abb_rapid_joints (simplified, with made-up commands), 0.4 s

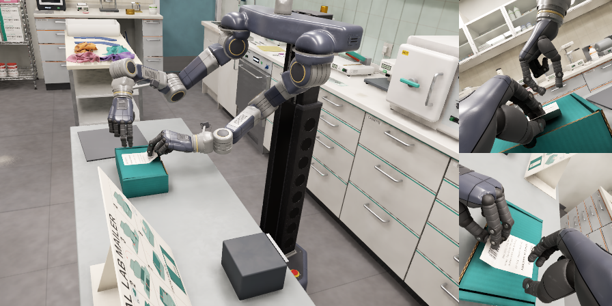R joints 18 56 -41 70 59 -83 -36, 587 -69 973, 0 1 -100, 46 89 1, 25, tips 15 27 125, 24 67 125, 6 68 125, -10 40 66, -21 39 59. L joints -91 48 114 99 51 -47 -89, 529 -12 942, 63 -43 -65, -67 13 -73, 0, tips 15 -38 124, 23 -49 124, 6 -50 125, -10 -43 56, -22 -42 51. Torso joints 609. Base. Camera 982 1011 1519, -54 -71 -46, -82 57 7
T_ROB_R: MoveAbsJ [18.4,56.0,-41.5,69.5,59.4,-82.6,-35.7], v10, fine, tool0;
T_ROB_R: g_MoveTo 25.3;
T_ROB_R: Set_thumb [15.1,27.1,124.6];
T_ROB_R: Set_index [23.6,67.0,125.4];
T_ROB_R: Set_middle [5.9,67.7,125.1];
T_ROB_R: Set_ring [-9.8,40.0,65.8];
T_ROB_R: Set_little [-21.5,39.1,59.3];
T_ROB_L: MoveAbsJ [-91.2,47.7,113.9,98.9,51.0,-47.1,-89.2], v10, fine, tool0;
T_ROB_L: g_MoveTo 0.0;
T_ROB_L: Set_thumb [15.3,-37.9,123.9];
T_ROB_L: Set_index [22.6,-48.7,124.1];
T_ROB_L: Set_middle [5.9,-50.0,124.7];
T_ROB_L: Set_ring [-9.7,-43.0,55.8];
T_ROB_L: Set_little [-21.9,-42.0,50.8];
Set_torso [609.1];
Set_base [0.0,0.0,0.0];

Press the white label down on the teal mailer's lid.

T_ROB_R: MoveAbsJ [12.6,55.8,-42.6,64.2,56.5,-77.2,-34.3], v150, fine, tool0;
T_ROB_R: g_MoveTo 23.7;
T_ROB_R: Set_thumb [15.1,27.1,123.6];
T_ROB_R: Set_index [23.6,66.0,125.4];
T_ROB_R: Set_middle [5.9,66.7,125.1];
T_ROB_R: Set_ring [-9.8,40.0,66.8];
T_ROB_R: Set_little [-21.3,39.1,59.1];
T_ROB_L: MoveAbsJ [-91.2,47.6,113.9,98.8,51.1,-47.1,-89.2], v10, fine, tool0;
T_ROB_L: Set_thumb [15.4,-47.0,120.8];
T_ROB_L: Set_index [21.7,-44.2,121.7];
T_ROB_L: Set_middle [5.4,-46.7,122.5];
T_ROB_L: Set_ring [-10.2,-42.6,55.9];
T_ROB_L: Set_little [-21.5,-41.9,51.0];
Set_base [0.2,0.0,0.0];
